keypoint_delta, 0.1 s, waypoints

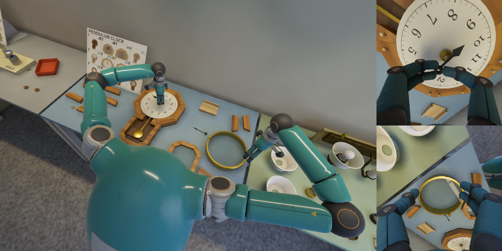R 355 709 352, -1 100 0, -81 0 -58, 80, tips 0 -49 145, 12 48 146, -12 48 146. L -109 822 743, 0 100 1, -12 -1 99, 8, tips 0 14 129, 12 -9 130, -12 -13 131. Base. Camera 907, 6 82 57, 100 -7 0

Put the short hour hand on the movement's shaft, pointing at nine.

R500501500497499497504499503t500500500i500500500m500500500 L493500507498499497501500507t500499500i500500500m500501499 B500500500
